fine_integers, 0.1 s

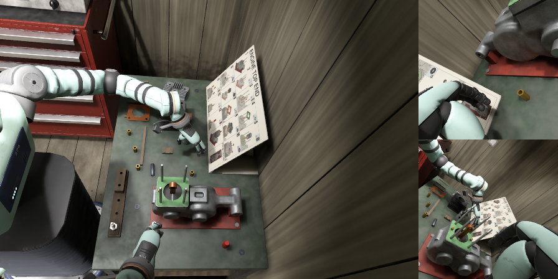R 475 -184 1081, 8 19 -98, 37 91 21, 49, tips 12 -3 105, 13 82 105, 6 37 62. L 575 195 864, 0 0 -100, -87 49 0, 72, tips 12 3 104, 18 -81 106, 4 -81 105. Base. Camera 512 -331 1797, 12 51 -85, 99 -2 13
47543,-18386,108094,5898,30294,3207,4942,1238,-294,10470,1268,8155,10531,553,3662,6219,57480,19470,86446,-15849,27106,19,7183,1248,321,10434,1763,-8119,10572,358,-8125,10542,0,0,0

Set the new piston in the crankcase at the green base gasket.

47533,-18388,108095,5897,30294,3219,4921,1259,-268,10476,1271,8173,10528,548,3637,6273,57380,20097,86417,-15847,27105,21,7194,1266,294,10501,1759,-8077,10518,358,-8147,10542,-6,12,2
